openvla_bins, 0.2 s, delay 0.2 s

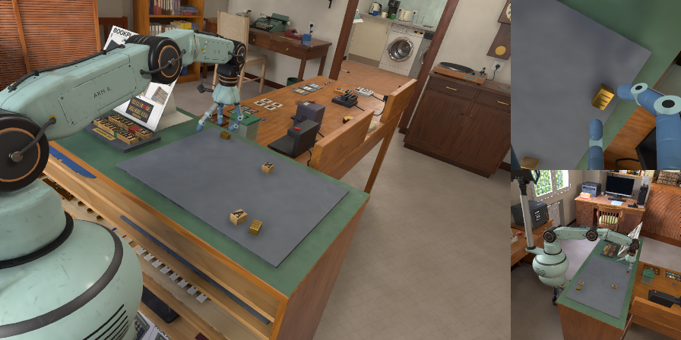R -112 -156 1185, -14 85 51, 65 -31 70, 104, tips 0 -111 126, 33 19 147, -27 15 146. Base. Camera 1412, 14 -85 -51

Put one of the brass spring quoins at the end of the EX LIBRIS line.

128 128 128 128 128 128 181 128 128 128 128 128 128 128 128 128 128 128 128
